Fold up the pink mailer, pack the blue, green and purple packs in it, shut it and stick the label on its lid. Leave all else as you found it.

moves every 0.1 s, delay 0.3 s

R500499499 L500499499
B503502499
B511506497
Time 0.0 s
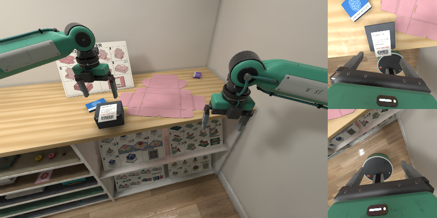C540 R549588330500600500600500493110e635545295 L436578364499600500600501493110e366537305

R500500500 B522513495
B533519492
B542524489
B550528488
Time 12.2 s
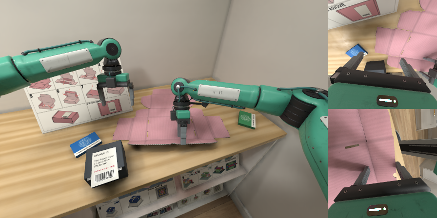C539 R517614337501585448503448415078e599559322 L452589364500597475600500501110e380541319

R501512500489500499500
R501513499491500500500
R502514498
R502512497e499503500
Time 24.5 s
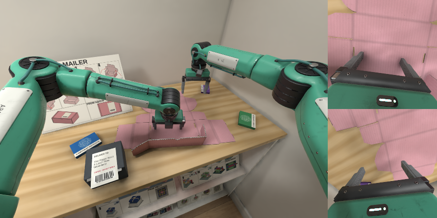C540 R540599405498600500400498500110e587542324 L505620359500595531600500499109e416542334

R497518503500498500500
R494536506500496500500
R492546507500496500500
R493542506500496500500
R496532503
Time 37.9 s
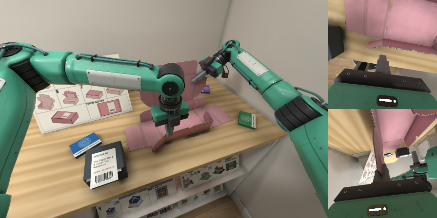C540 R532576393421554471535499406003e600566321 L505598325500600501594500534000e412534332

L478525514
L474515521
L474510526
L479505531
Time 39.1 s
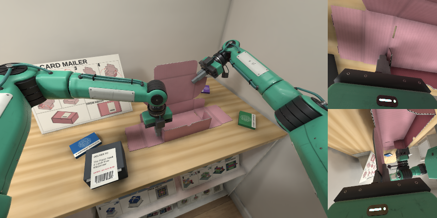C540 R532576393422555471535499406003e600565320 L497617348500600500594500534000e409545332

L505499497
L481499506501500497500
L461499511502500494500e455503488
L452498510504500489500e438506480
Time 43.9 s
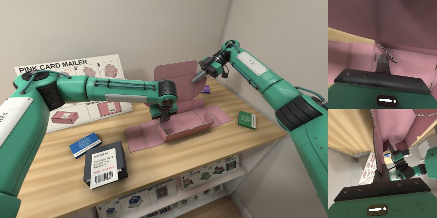C540 R532576393422555470535499406003e600565320 L495617364491596526594500534000e406552333

L466479474488500496500
L479485483492500497500
L492494493497500499500
L499499499
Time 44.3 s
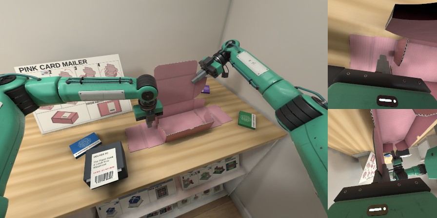C540 R532576393422555470535499406003e600565320 L480611353497600508594500534000e389551325

hold
L498497497500500500540
L491485489498500499540
L484474483497500497540
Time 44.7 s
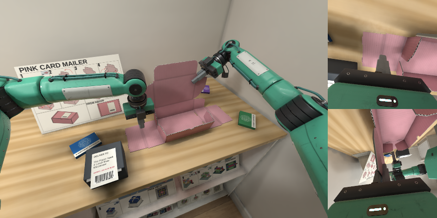C540 R532576393422555470535499406003e600565320 L476609350499600503594500534000e386551324

L487478486498500498540
L495492494499500499540
L500499499500500500540
L500500500500500500524
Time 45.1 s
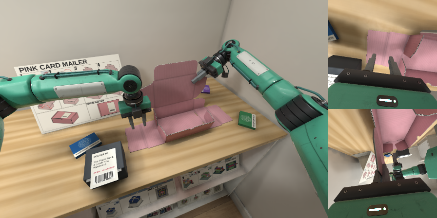C540 R532576393422555470535499406003e600565320 L472602346501600501594498534056e381549320

hold
hold
hold
hold
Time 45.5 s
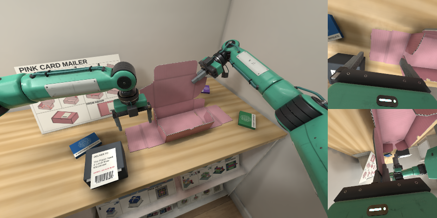C540 R532576393422555470535499406003e600565321 L471601346502600501594498533110e380549319

L501500499
L502500499
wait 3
L501515498
L501532497500499500500e501513502
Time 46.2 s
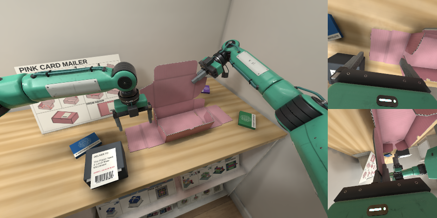C540 R532576393422555470535499406003e600565321 L472601346502600501594498534110e381549320

L501541496
L502538496
L502528497
L501517499
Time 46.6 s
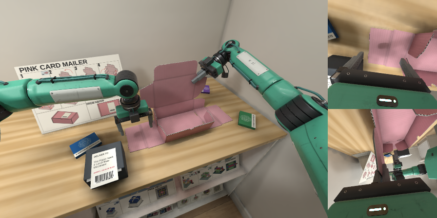C540 R532576393422555470535499406003e600565321 L472612345502600500594498534110e381553320

L500511499
L500509499
hold
L499508499
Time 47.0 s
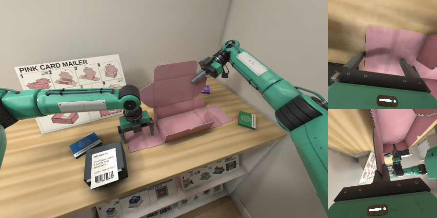C540 R532576393422555470535499406003e600565321 L472621344502600501594498534109e381558321

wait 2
L499506499500499500477
L499504499
L500505499
L501506500499500501486
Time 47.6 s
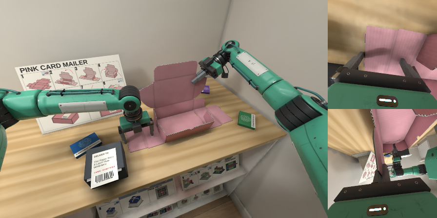C539 R532576393422555471535499406003e600565321 L472621345502600501594498534109e381558321

L503506501497500507500
L505506501495500513500
R499506497500500499500 L506506502494500517500e538491522
R499507496 L506506502493500518490
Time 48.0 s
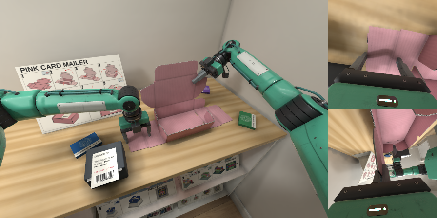C539 R533576393422556471535499406003e600565321 L472621345501600500594499535086e382558322

R500508494500500498500 L506507502493500518500
R499508494 L506507502493500518500
R499508494 L506507502493500518500e541490516
R499507494 L507508502493501517500e544483514
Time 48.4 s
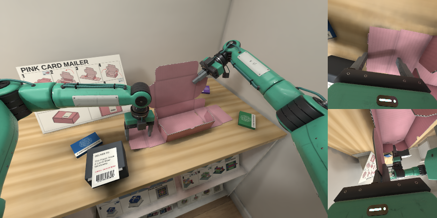C539 R533576393422556472535501406003e602566321 L472618345479598492591522534085e395553329

R500507493 L507509502494501516488e545484512
R500507493 L506509502494501516500e545487510
L506511501494501516500e545489508
L505511501495501514500e541489505
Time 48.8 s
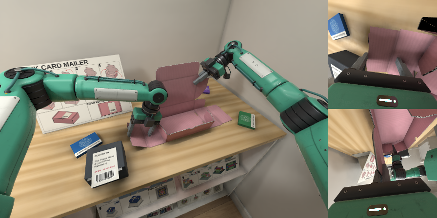C539 R534576391422556472534501406003e605567320 L473615346456588483583547531082e411545335

L503513500497501508500e527496503
L501514500
R498507498 L500511499e504502501
L500507499500501499519e503495499
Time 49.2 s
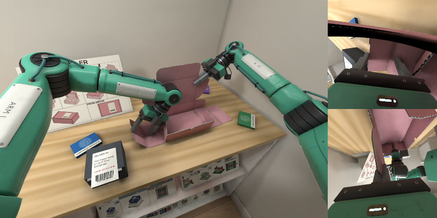C539 R534576390422556473534502406003e606567319 L475613346438575477570567527076e426538336

L500502499e504491498
L502498500e504487497
L504495501e505484496
L504490500502500496500e500485496
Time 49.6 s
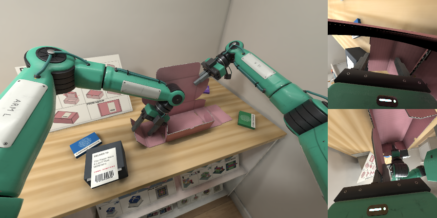C539 R534576389422556473534502406003e606567318 L475612346436573476568568526082e427536335

L498491497504500491500e481488494
L489494494506500486500e462489491
L484496493507500483500
L484497494506500483500
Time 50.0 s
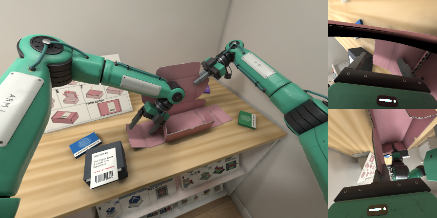C540 R533575389422556472535502406003e606566318 L475609345438575477570566526095e425528332

L485498494506500483500
L486499494506500483460e450511485
L486499494507500483460
L486501494506500483460
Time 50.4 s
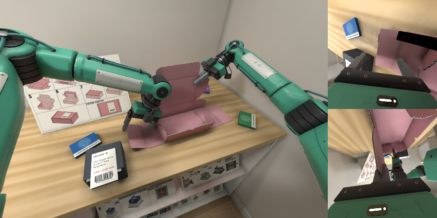C540 R534576389422556472535502406003e606566318 L470608343455588484582548531095e410525328

L487501494506500483460
L487501494506500483460
L487502495507500483478
L487503495507500483500
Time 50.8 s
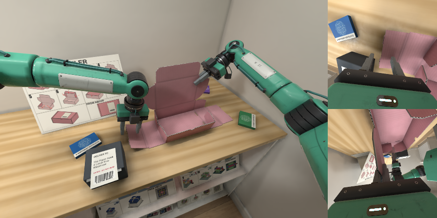C540 R534576389422556472535501406003e606566318 L463608341481598493592520534032e384531318

L488505497506500484500
L490509499506500484500
L492514501506500483500
L495517502506500483500
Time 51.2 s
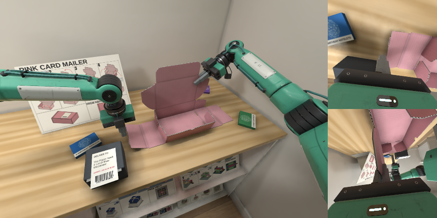C540 R534576389422556472535501406003e606566318 L458609339506600503594494534000e366538305

L499519503507500483500e479521475
L503518502506500484500
L503511500504499490500
hold
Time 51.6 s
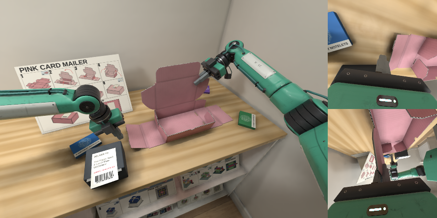C540 R534576389422556472535501406003e606566318 L455615340530595511589468533000e354548293

hold
hold
L509500503502500494500
L518500506505500488500
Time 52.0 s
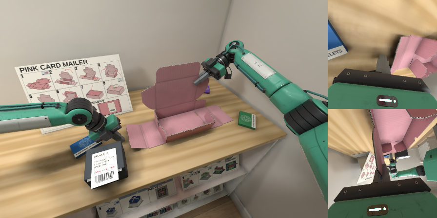C540 R534576389422556472535501406003e606567318 L456619340541590515584456531000e352551290

L521499507506500485500
L520498507506500485500
L523497508506500485500
L526494510507500485500
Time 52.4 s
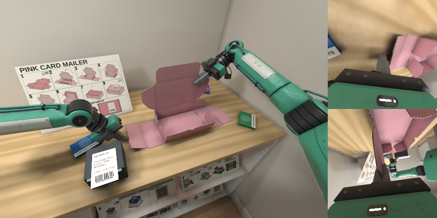C540 R534576389422556472535501406003e606567318 L459619342548586518580449530000e351553290

L524481510509500488500
L521473510512500493530e504496507
L522471514516501494500
L521479516518502494540
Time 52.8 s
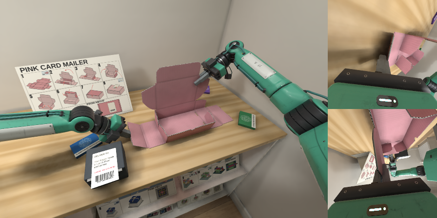C539 R535576389422556472534501406003e607567318 L469617345566571525567430525000e351557290

L523484520518501497531
L528487524517500501500
L531491523513499507500
L529495520510497513500
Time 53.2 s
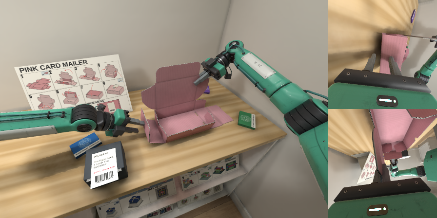C540 R534576389422556472534502406003e606566318 L476607350573558537560420508048e353557292

L524499516507494516500
L519503513505492518500e538491537
L514505510503491518500e539485534
L509506507502491518495
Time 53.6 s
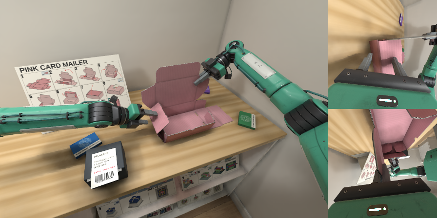C540 R534576389422556472534501406003e606567318 L490603360566556550568427492060e366560309

L504507503501490518500
L501508500499490518492
L500508498498489518500
L498511498498489519497
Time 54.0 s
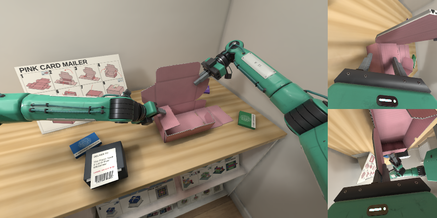C540 R534576389422556472534501406003e606566318 L495605364544567559584447498056e381553321

L501513494499489518500e544487520
L504515490501490518500e549488519
L507517486501490518500
R497507498498499499500 L510519481500491519500
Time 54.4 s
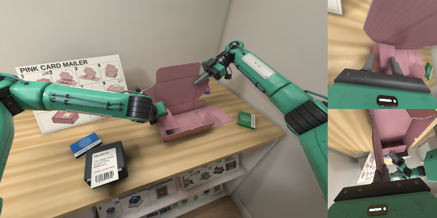C539 R534576389422556473534502406003e606567318 L495604364518574565594467512047e396547329

L510522477500492519500
L505524478501491518500
L503531479500492515500e553502508
L503538482498495513500e546500505
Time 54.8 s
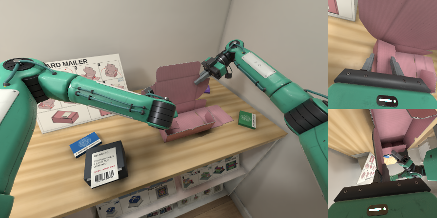C539 R534575389422557472534501406003e606566318 L498603360495569572595481524048e411542334

R501498501500500500500 L500500501500500500500e500501500
hold
hold
hold
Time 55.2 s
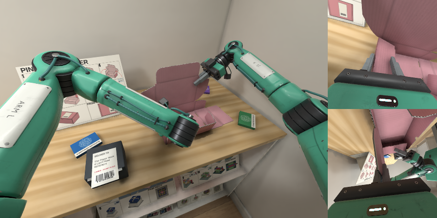C539 R534576389423556471536500407003e605567319 L501604356474554580592490537047e430539337

L500503497
L501505496496501502503
R499502499501500499500 L504512488493502506500e516489499
R499506499501500498500 L506519480490503510500e529481497
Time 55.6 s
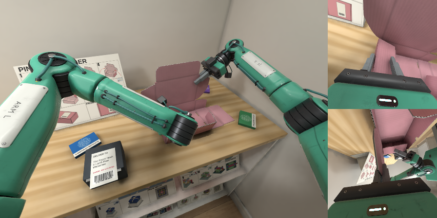C540 R534575388423557471535500406003e606566318 L500602356478558578593488535046e427540335

R500506499501500497500 L505524481490502509500e526487498
L501529488e517499500
R500504502 L498534493
L498538493
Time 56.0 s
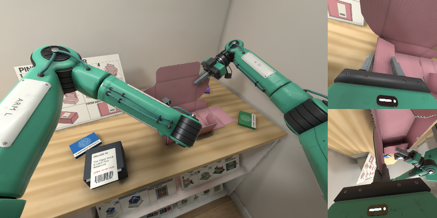C539 R534576388423557471536501407003e605566319 L503604352475559576594497534053e436532335

R501498502500500500500 L500501502499500500500
hold
hold
hold
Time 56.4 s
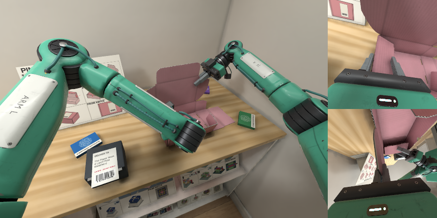C539 R534576389424558471536501407003e606566320 L503605353474557578593495535051e438532336

hold
R499501498501500499500 L499504496494505499503
R499504498501500498500 L499505495491508496500
R499505497501500497500 L499505494490510494500e472500499
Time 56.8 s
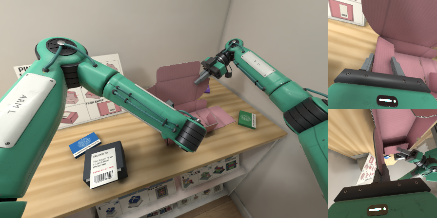C540 R534575389424558471536500407003e605565318 L503603352474556578593495535051e437531334

R499504496 L498505494490510494503
R500504496 L498505494489510492500
R500504496 L499504495488508489503
L500503495487507487500
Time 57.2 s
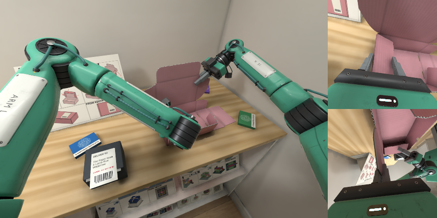C540 R534576388424558471536501407003e606566318 L503604351483563576596492528054e430531334

L500502495487506486505
L501501494488503485500e465513494
L502500494490500485505e473512494
L503501494490498484500
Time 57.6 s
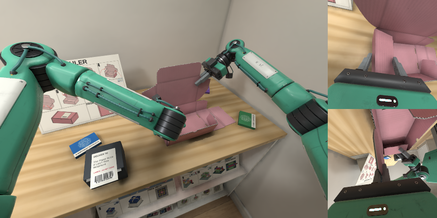C540 R535576387424559472536501407003e607566317 L504606349505577564596479518066e412536332

L503501494490497484505
L502500495490496484500
L502500495491496485504
L502500495492494486500
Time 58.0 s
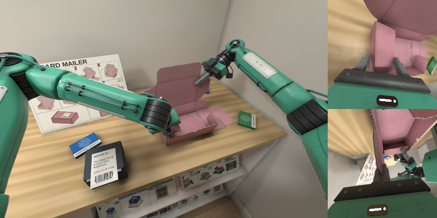C540 R535576387424559472536501407003e607566317 L505606347522583552589462523076e401541329

L502500495493491488503
L502501494493488490500e495509499
L502501493494486492500
L502501492494484494500
